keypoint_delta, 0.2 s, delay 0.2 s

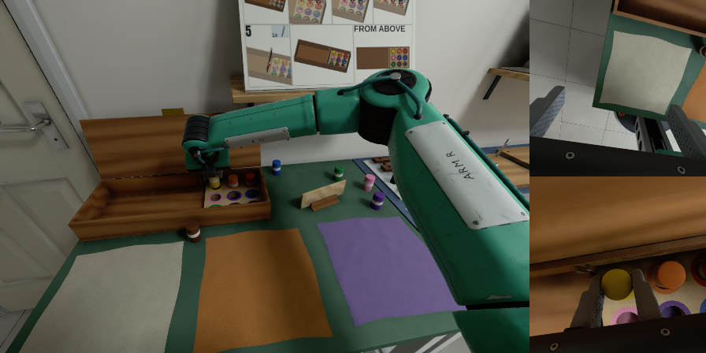R -157 387 538, -8 86 50, 99 0 16, 30. L -424 104 259, 0 100 0, 98 0 21, 110. Base. Head -12 36. Camera 462, 0 59 81, 100 0 0

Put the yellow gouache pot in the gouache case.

R500504502529500505471500495 L500500500500500500500500500 B500500500 E501500
